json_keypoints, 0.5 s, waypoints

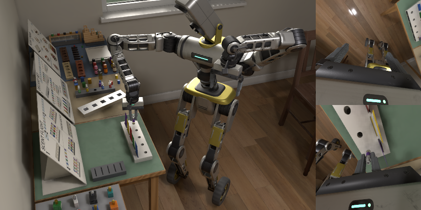R 389 -242 862, 0 0 -100, 62 -79 0, 16. L 338 222 1190, 0 0 -100, 0 -100 0, 110. Base. Camera 1532 627 2015, -68 -43 -60, -53 85 0
{"right": {"points": [389.1, -241.6, 982.2, 378.0, -227.7, 862.2, 399.9, -255.6, 862.2]}, "left": {"points": [337.5, 221.6, 1310.4, 337.7, 156.5, 1190.4, 337.5, 286.5, 1190.4]}, "base": [0.0, 0.0, 0.000]}

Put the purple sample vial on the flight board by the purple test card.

{"right": {"points": [389.7, -242.9, 970.0, 373.4, -222.7, 850.0, 405.3, -263.2, 850.0]}, "left": {"points": [337.4, 221.6, 1310.4, 337.6, 156.6, 1190.4, 337.4, 286.6, 1190.4]}, "base": [-0.1, 0.0, 0.000]}
